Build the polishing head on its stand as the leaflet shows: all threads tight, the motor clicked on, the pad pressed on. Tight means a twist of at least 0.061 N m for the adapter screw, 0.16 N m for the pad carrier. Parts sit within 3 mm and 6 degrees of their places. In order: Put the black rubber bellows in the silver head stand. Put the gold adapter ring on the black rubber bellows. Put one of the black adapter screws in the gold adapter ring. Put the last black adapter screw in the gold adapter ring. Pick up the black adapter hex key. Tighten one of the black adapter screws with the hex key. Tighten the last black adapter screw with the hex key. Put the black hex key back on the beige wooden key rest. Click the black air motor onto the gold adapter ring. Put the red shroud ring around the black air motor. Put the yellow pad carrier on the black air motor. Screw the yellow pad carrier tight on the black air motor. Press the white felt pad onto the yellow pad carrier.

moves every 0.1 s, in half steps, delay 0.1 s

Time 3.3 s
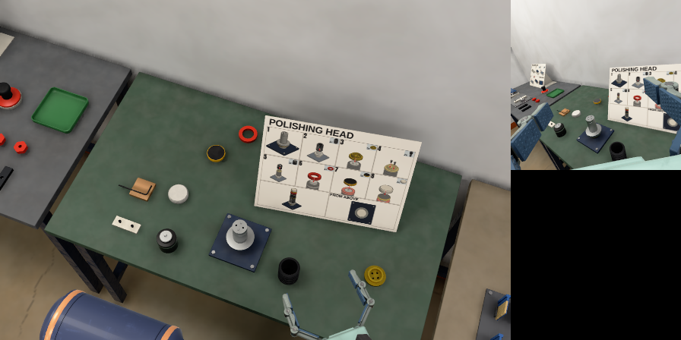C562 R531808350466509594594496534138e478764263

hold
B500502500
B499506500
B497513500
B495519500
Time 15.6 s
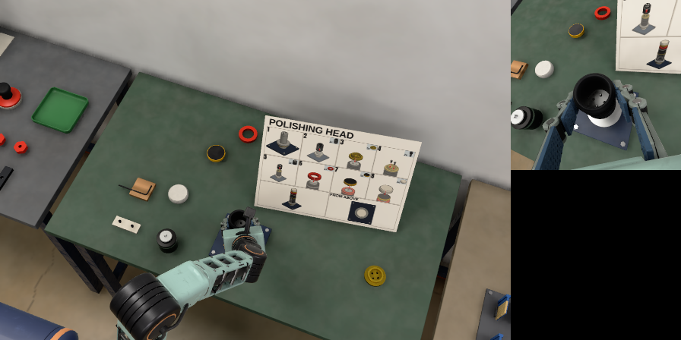C562 R486867410489574567599500515056e452752321

R502544499
R499532498
R500522500
R500514500
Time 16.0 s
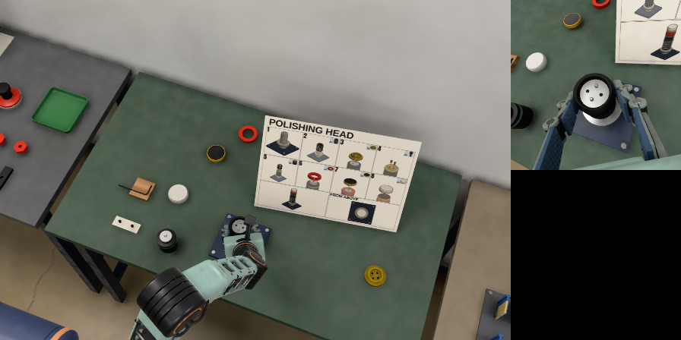C562 R486879410489574567599500515056e462755324

R500506500
hold
hold
R500500500500500500517
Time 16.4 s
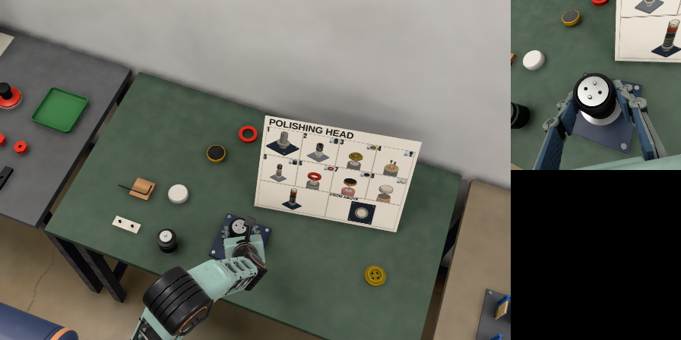C562 R486880410490574567599500515056e464755325

hold
hold
hold
hold
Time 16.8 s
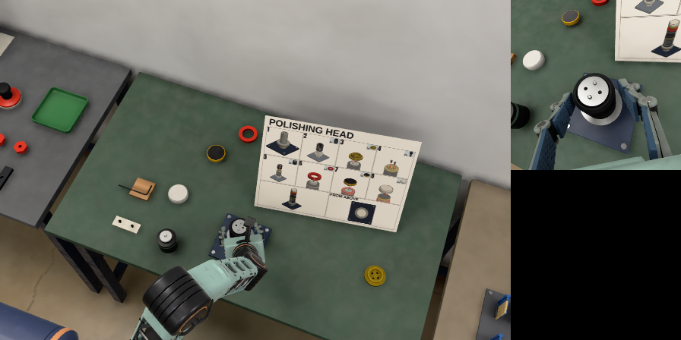C562 R486880410490574567599500515073e464755325

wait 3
R502484480
R506468457501502502493
R520474435503508500500
R541492429502516499500
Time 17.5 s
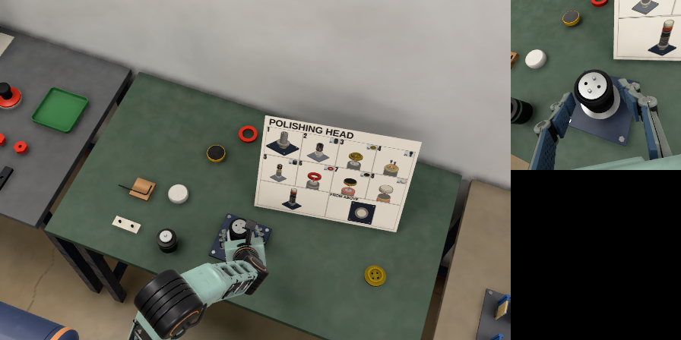C562 R487877405490574567599500514072e459753321

R571506441500518500500
R592510462501518502500
R610514474503518500500
R611512478502518499500
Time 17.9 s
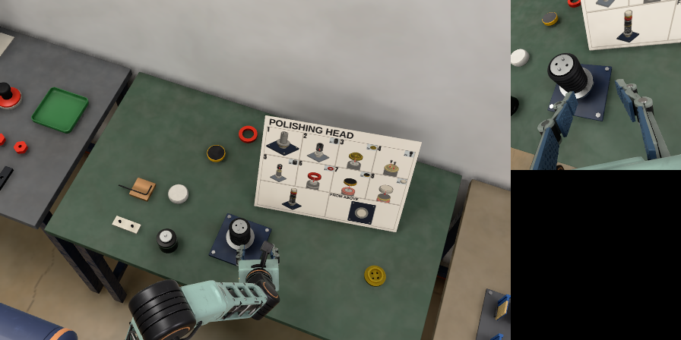C562 R501877393499573569600500502066e460753318

R609512479502518499500
R609512482502520499500e553522493
R607510483502520499500
R607508480502518499500
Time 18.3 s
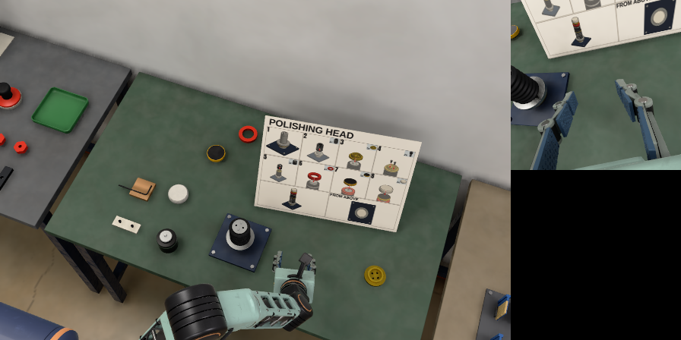C562 R523879389507571570600500490066e474758318

R607510480502518499500
R607510483502518499500
R607510483500520497500
R606512485502518496500
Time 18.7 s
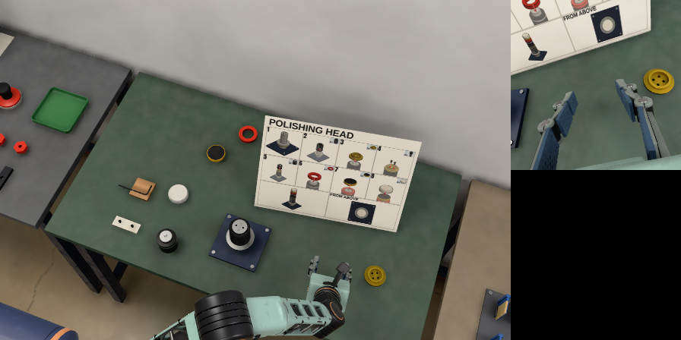C562 R550882385517571569597501475066e485765318

R606514485503518497500
R598518488502518499500
R573526495502514499500
R542530505502510499500
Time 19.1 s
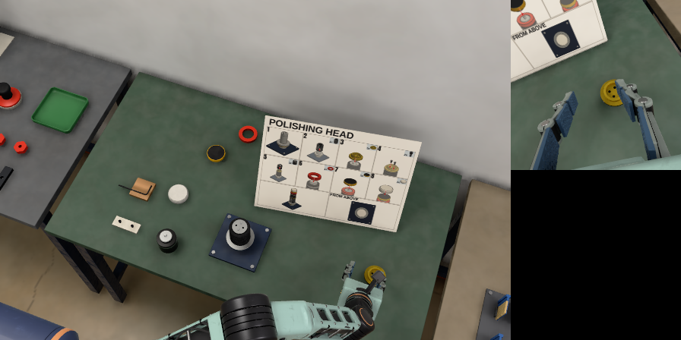C562 R573885382526570567593501463066e496773319

R521520504e518516493
hold
hold
hold
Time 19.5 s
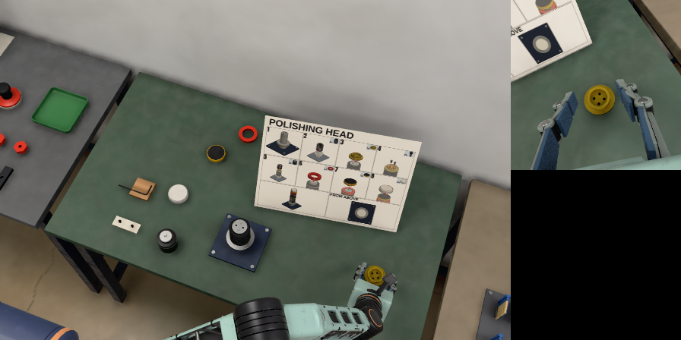C562 R579890382529569566591501459066e500777319

R501516507500502500500
R503532510
R504536512
R503528507
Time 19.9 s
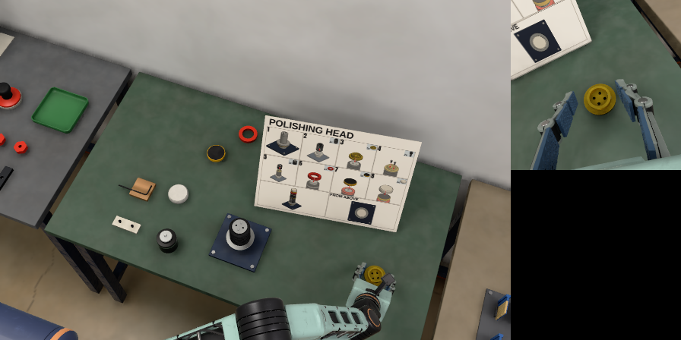C562 R579893384530569566591501458066e502779319

R501516504
hold
hold
R500500500500500500467
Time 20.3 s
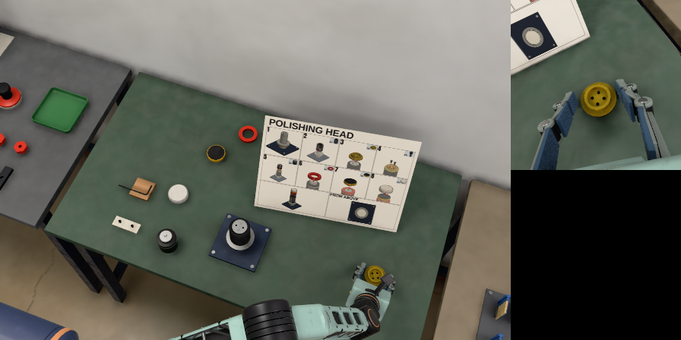C562 R580897385530569566591501458066e504782320

hold
hold
hold
hold
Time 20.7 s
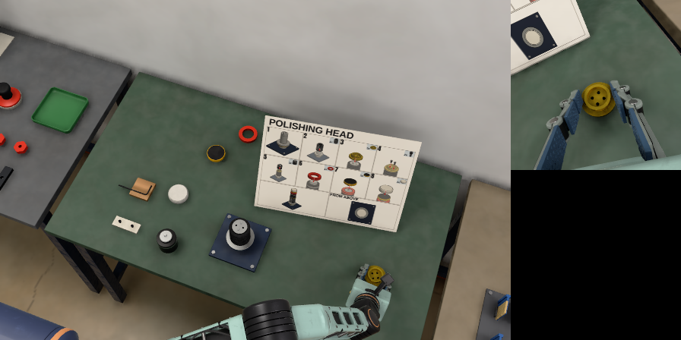C562 R580897385530569566591501458042e504782320

hold
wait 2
R496474501
R490450503499494498500
R469446509499482498500
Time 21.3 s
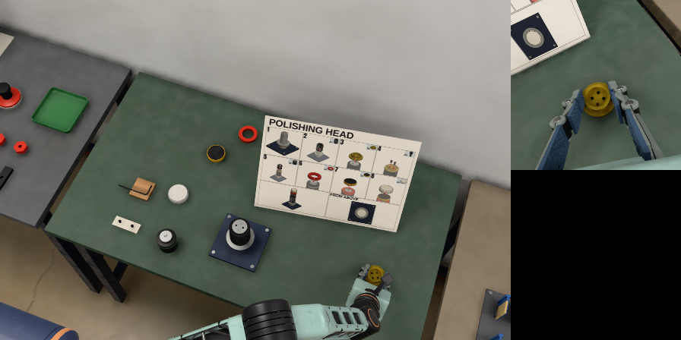C562 R579895385530569566591501458042e503781320

R451460516500470500500
R441468519501464502500
R437470520501462502500
R438474519501462502500
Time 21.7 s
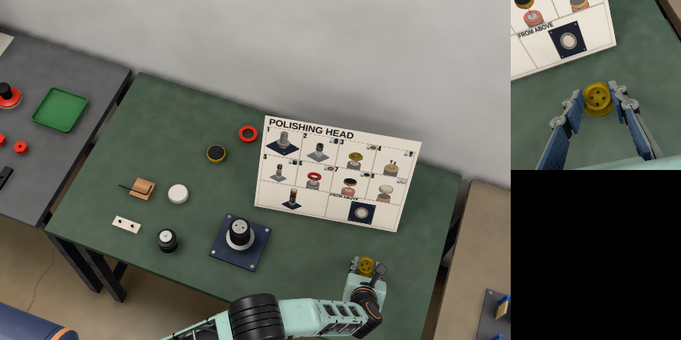C562 R570885388517569570597500476042e498775320

R438474519501462502500
R438474519500462500500
R437474520500462500500
R438474519500462503500
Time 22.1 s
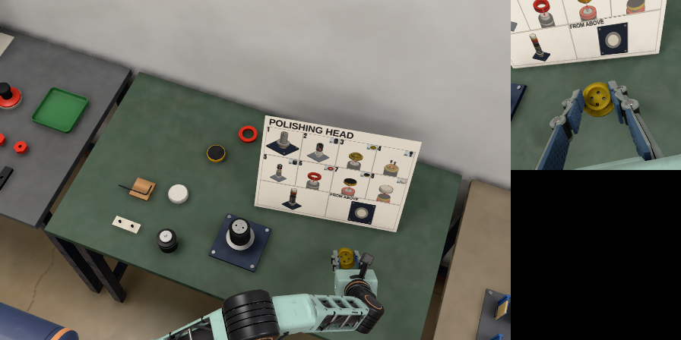C562 R556879392497569572600500505042e495773321

R440474518500462503500
R438476519500462500500
R437478520500462500500
R437478520501462502500
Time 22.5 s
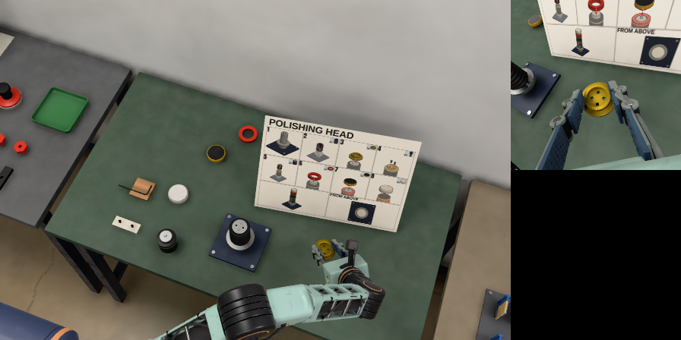C562 R542874395476569568595500533042e493771324

R438478519501462502500
R437480517501462502500
R437482517500464500500
R435482519500464500500
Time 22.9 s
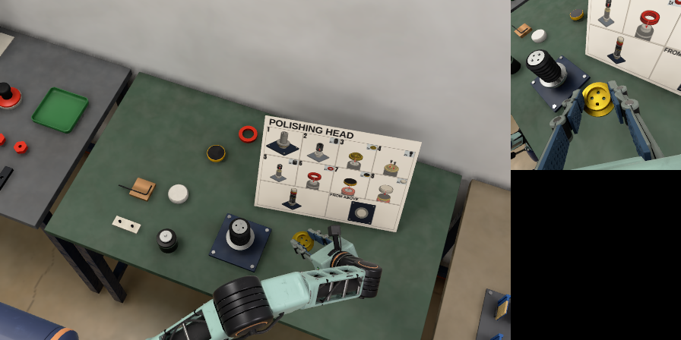C562 R528869399458569559581500558042e492771327

R435482519500462500500
R438484519500464500500
R437484520500464503500
R435484519500464503500e499506518
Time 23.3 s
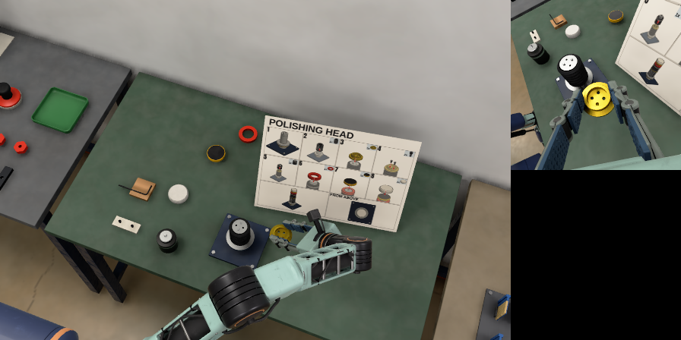C562 R514865403443569545562500579042e490771331

R437486517500464500500
R435486519500462500500
R435488519501462502500
R441496516501464502500
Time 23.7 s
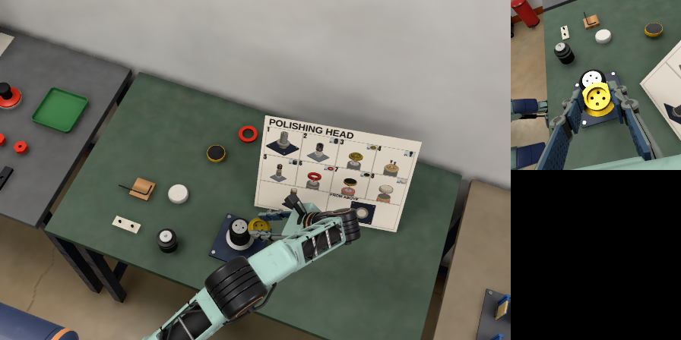C562 R499862407433569527537500593042e488772336

R450502514500468500500
R465514510500474500500
R479522506501480502500
R491516502
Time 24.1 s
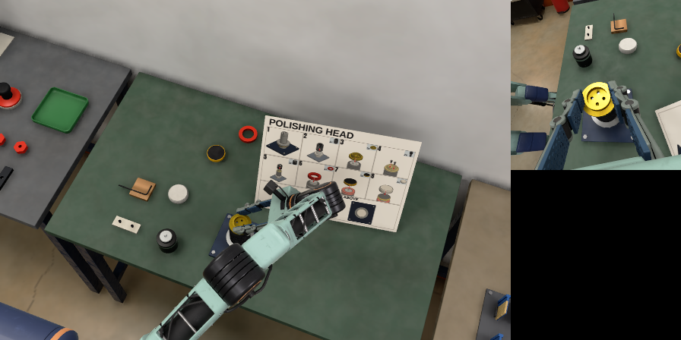C562 R488862410428569509513500599042e488774343

R498504501500498500500
hold
R500500500
hold
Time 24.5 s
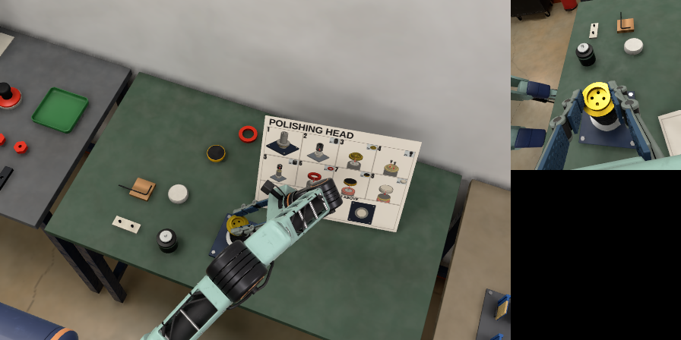C562 R487864410427568506509500600042e489776345

R504504502
R508508504
R507510505
R503510503499500498500
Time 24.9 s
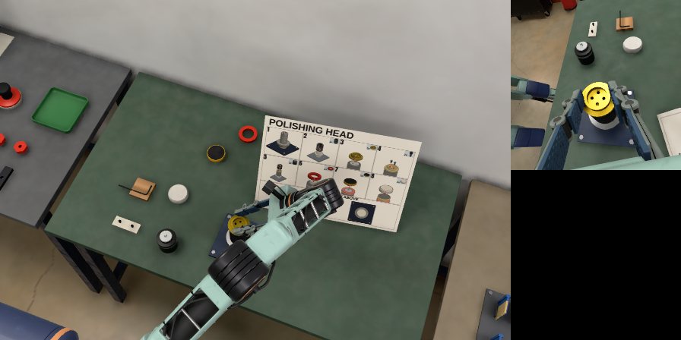C562 R488866411427568506509500600042e489777345

R500510500
R500508500
R500504500
R500502500
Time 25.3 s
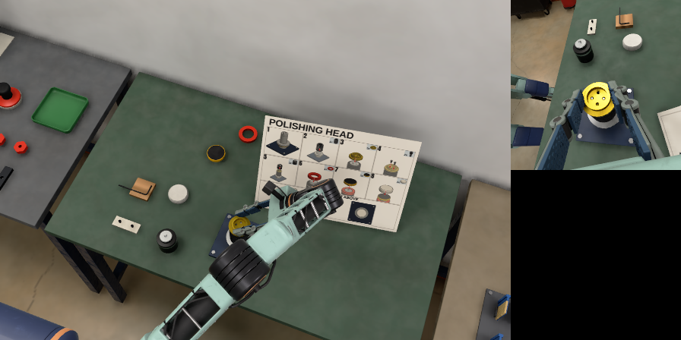C562 R488867411428569506509500600042e490777346

hold
hold
R500502500500500500517
hold
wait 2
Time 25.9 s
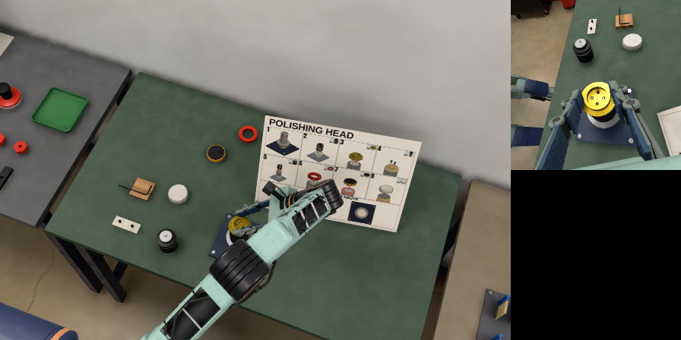C562 R488868411428569506509500600049e490778346

hold
hold
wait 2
R503478500500498497461
R498460501501496494500
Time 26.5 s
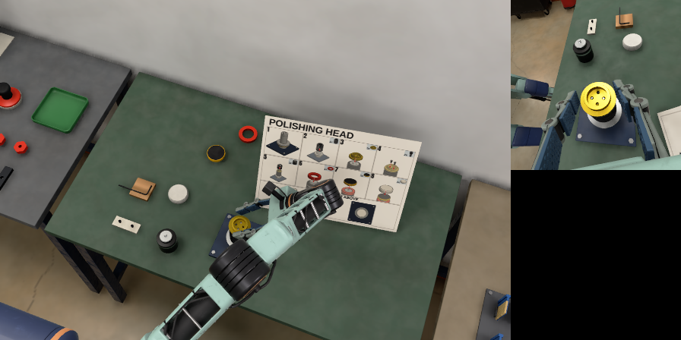C562 R488867411428569506509500600059e490777346

R461476508503492488500
R420504515505486481500
R397520519506482475500
R399522517504484473500
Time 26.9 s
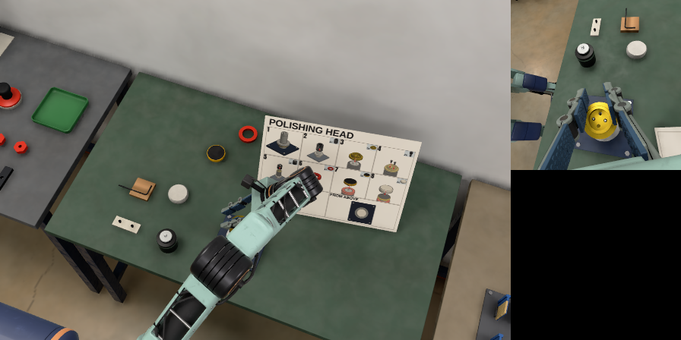C562 R477864413436577503500497600022e482771345

R397522519506484475500
R397520519506484475500
R397520519506482475500e443478499
R394520518504482476500
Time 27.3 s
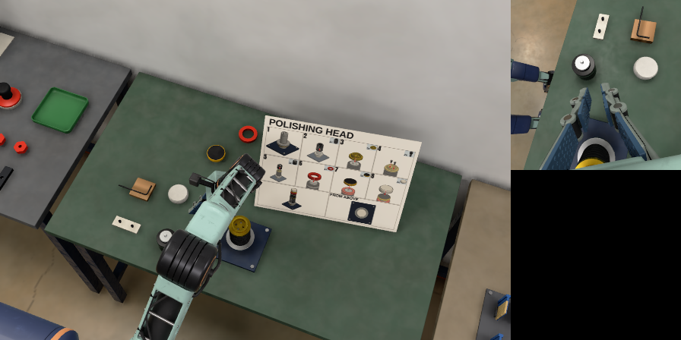C562 R454869416452588499487494599020e466763346

R397522519504484476500
R397522519506484475500
R397524519507484477500
R398526520507484477500
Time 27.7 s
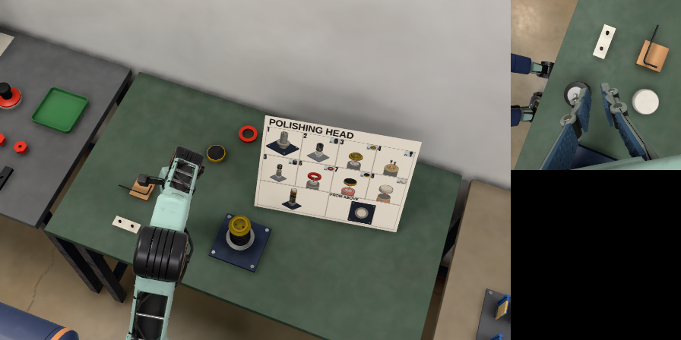C562 R431874420470595497473495596020e454760348

R400532519506484475500
R401536518506484475500
R406546517505484478500
R423552516507486479500
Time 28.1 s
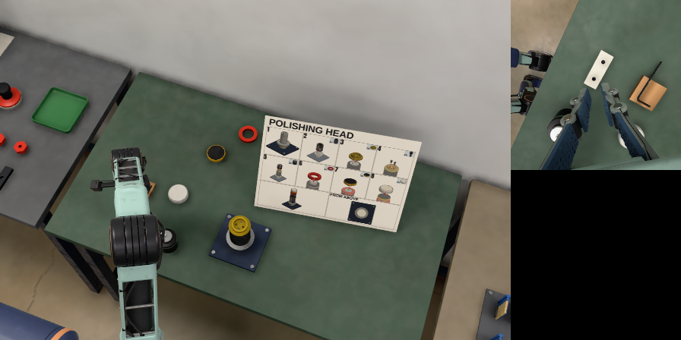C562 R408882424489599498460498592020e442762355

R446554510505488483500
R474546503502492490500
R493528501
hold
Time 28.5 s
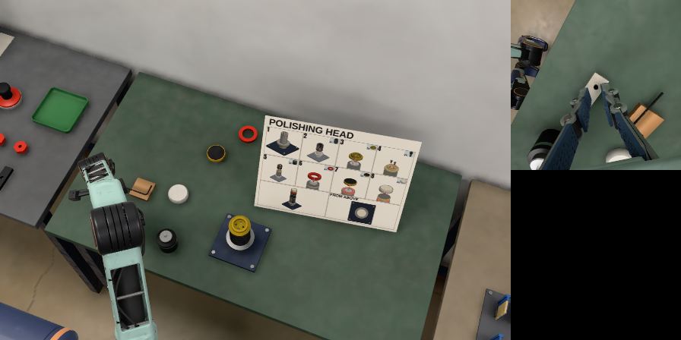C562 R399893425499600499453500588020e431768364

hold
hold
R498508501502500499500
R497518500
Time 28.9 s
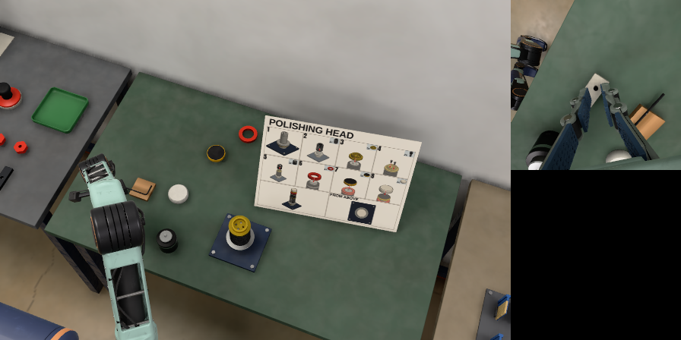C562 R399894425499600500453500588020e431768364

R497518500
R500514500
hold
hold
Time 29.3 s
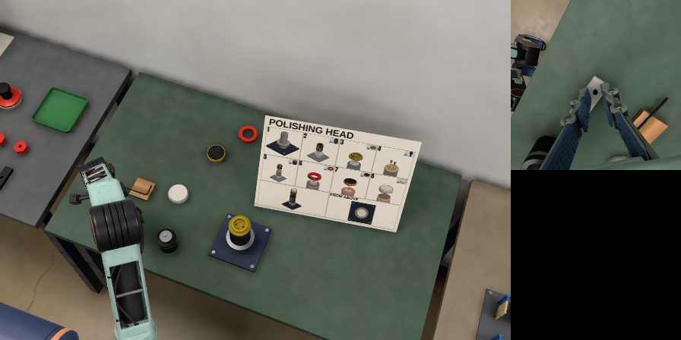C562 R398897425500600500453500588020e430769366

hold
R500500500499502498487
hold
R500502500500500500500
hold
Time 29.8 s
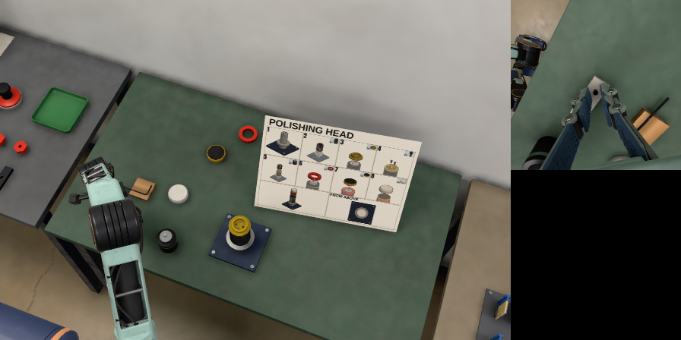C562 R398897425500600500454500589013e429770366

hold
R500500500
R500500500500500500497
hold
hold
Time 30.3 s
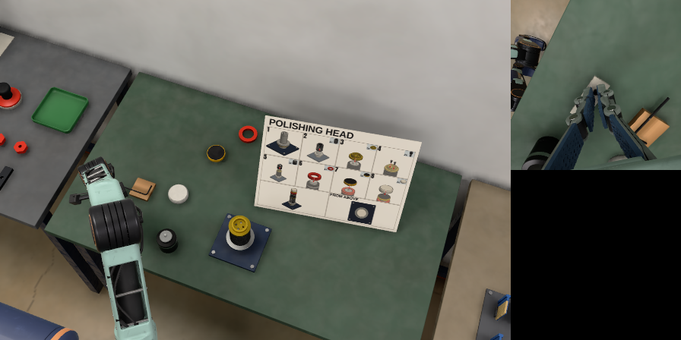C562 R398897425500600500453500588008e429770366

hold
hold
R503476500
R512452498500502500500e517480476
R539444492500510500500
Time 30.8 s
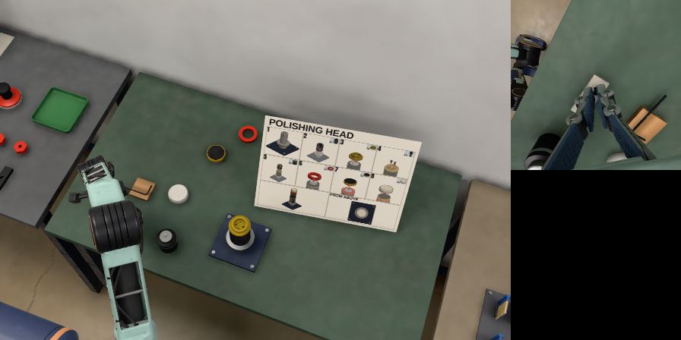C562 R399894425500600500454500589007e430769365

R568450486498518501500
R586452485498522501500
R590456484500524500500
R590458484500524500500
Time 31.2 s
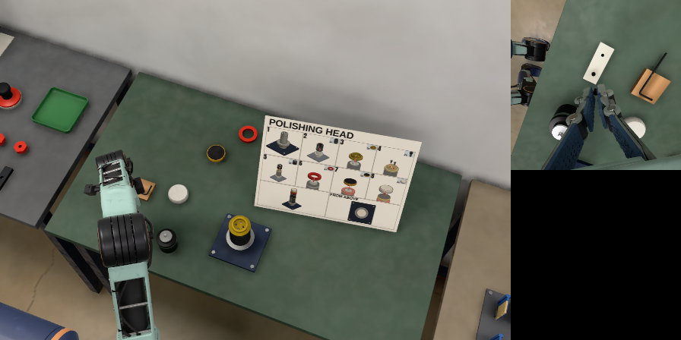C562 R414882423499600500466499594007e436762355

R591458483499524498500
R593458485499524498500
R593462485499524498500
R597464484499524498500
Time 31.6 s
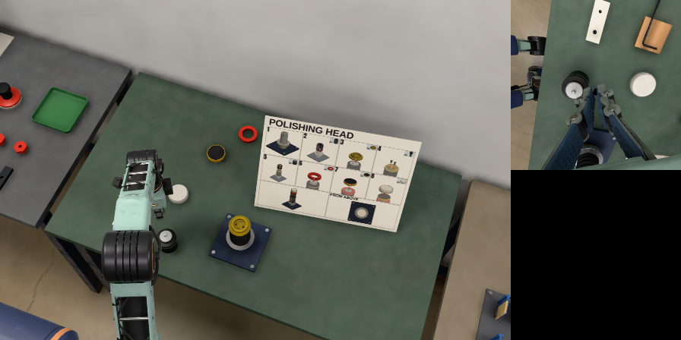C562 R434873419500600501484499599007e441757345

R594466483500524500500
R594468483500524500500
R599470482499526498500
R599474482499524498500
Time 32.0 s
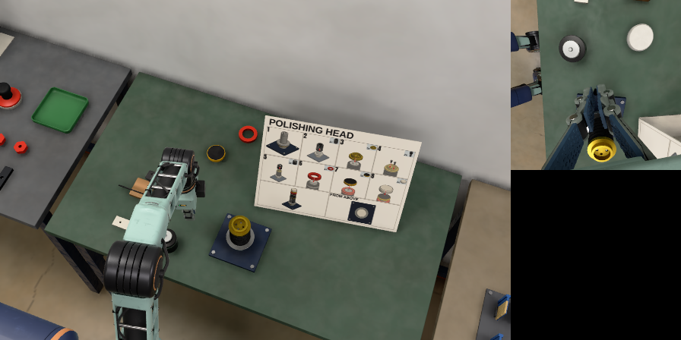C562 R456866416499600501503499600007e444755339

R597476484499524498500
R594480483499524498500
R586488485500522500500
R565504489500518500500
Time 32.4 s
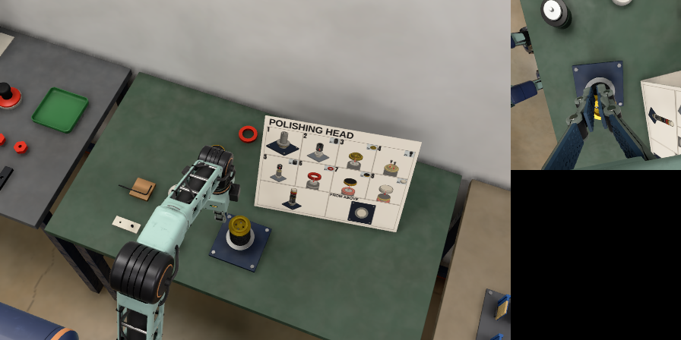C562 R474861413500600500519500598007e448755337

R541518493499512498500
R517516496500506497500
R504506499
hold
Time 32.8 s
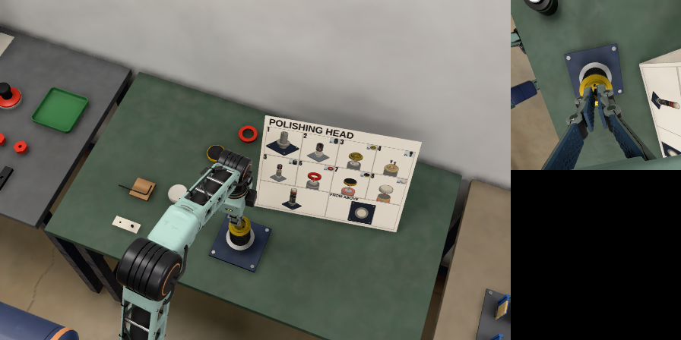C562 R485863411500600501529499596007e451756339

hold
R496506501
R493512501502500499500
R496514501
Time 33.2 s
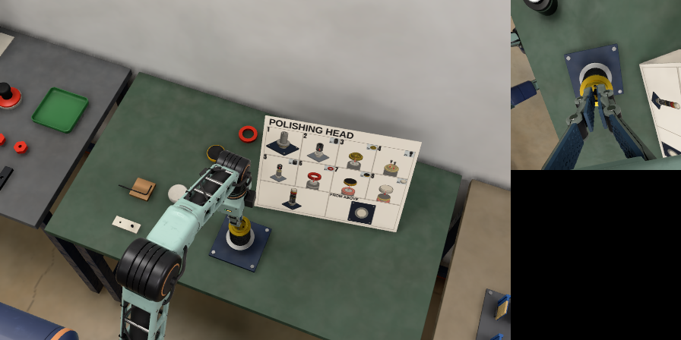C562 R484864411500600501529499596007e451756339

R500512500
R500512500
R500510500
R500506500
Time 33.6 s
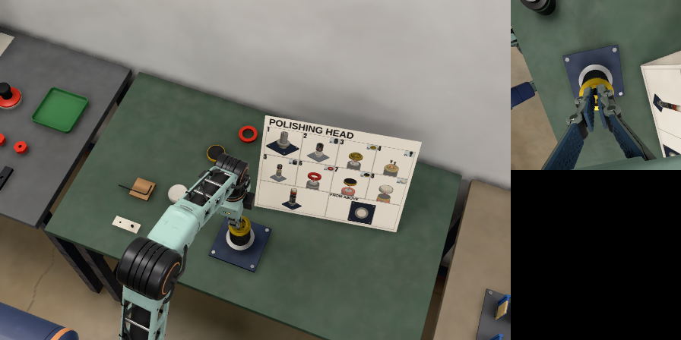C562 R484867412501600501529499596007e451756339

hold
hold
R500500500500500500511
hold
hold
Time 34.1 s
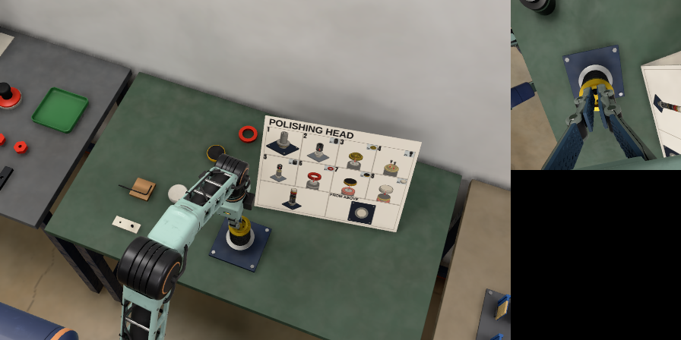C562 R484867412501600502529498596012e451756340

hold
hold
hold
R490484500500498500500
R474468503499494498500
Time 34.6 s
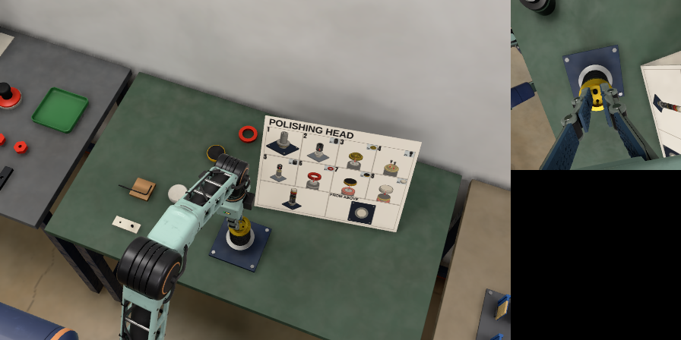C562 R483867411501600501529499596018e451756339

R443476509499486498503
R414498515500478500500
R402514515500476500500
R399522515498476501500
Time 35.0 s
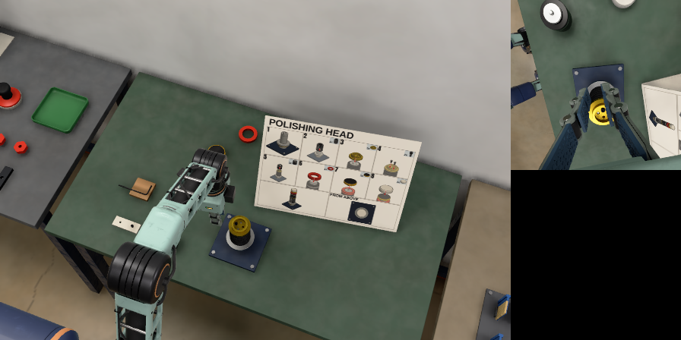C562 R469863414501600501517498599021e447755337

R403528516498476501500
R402530515498474501500e493504516
R403530514501476502500
R404530515501476502500
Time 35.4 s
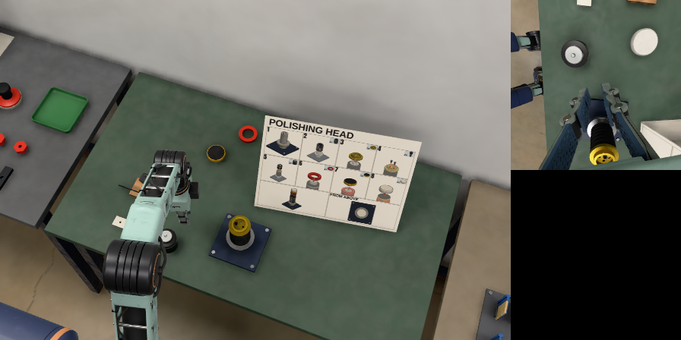C562 R447869416501600500498500600021e443755339

R402532515498474501500
R402536515498474501500
R404538515500476503500
R409540514501476502500
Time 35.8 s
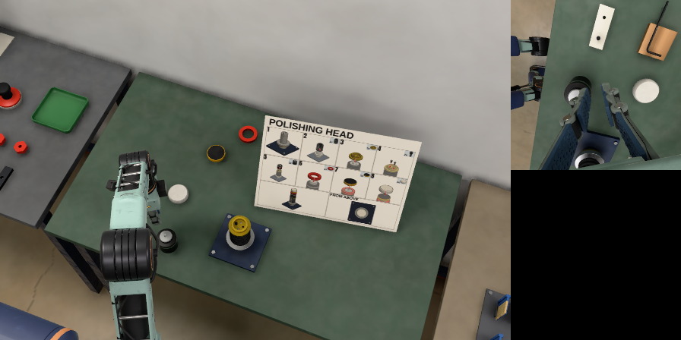C562 R425877419501600500479501598021e440758346

R418550512501476502500
R433558510501478502500
R459556507500484503500
R480544503501490502500
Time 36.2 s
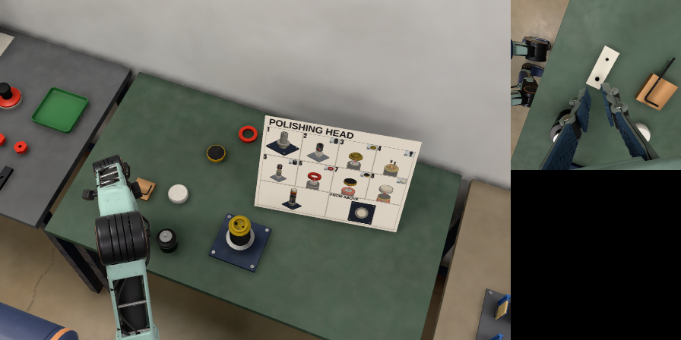C562 R409889421500600500462501592021e435763357

R494526502
hold
R502500499500500500500
R502498499
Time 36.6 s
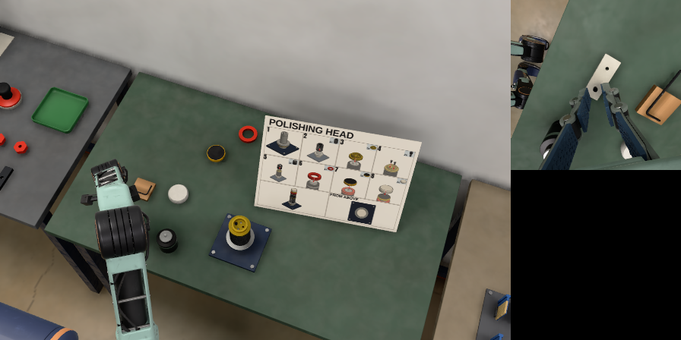C562 R407893422500600500459500591021e434765361

hold
hold
hold
R500510500
R500518500
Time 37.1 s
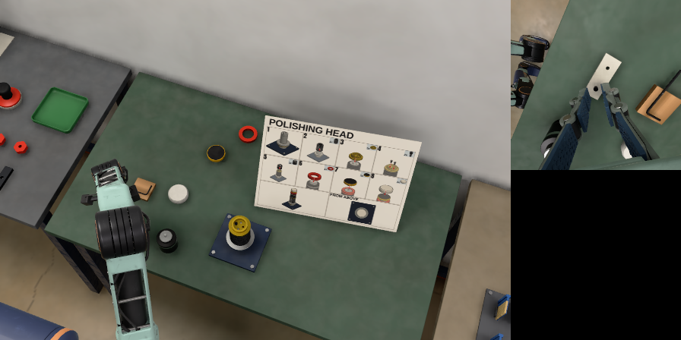C562 R408893422500600500459500591021e434765361

R500520500
R500516500
hold
R500502500
